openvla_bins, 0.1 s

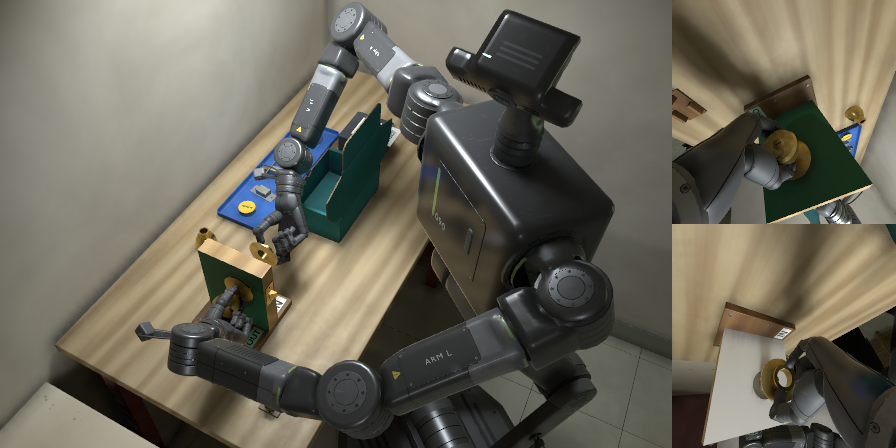R -149 63 1304, -47 67 -57, 44 74 51, 22, tips 16 22 107, 17 71 108, 7 45 63, -10 43 56, -22 41 51. L -201 144 1234, 25 -68 69, -3 -71 -70, 20, tips 15 -31 123, 24 -69 125, 6 -63 123, -10 -43 56, -22 -42 51. Base. Camera 1939, 0 -68 -74

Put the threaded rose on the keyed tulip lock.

128 128 128 128 128 128 19 128 128 128 128 128 128 128 128 128 128 128 128 128 128 128 128 128 128 128 128 128 15 128 128 128 128 128 128 128 128 128 128 128 128 128 128 128 128 128 128
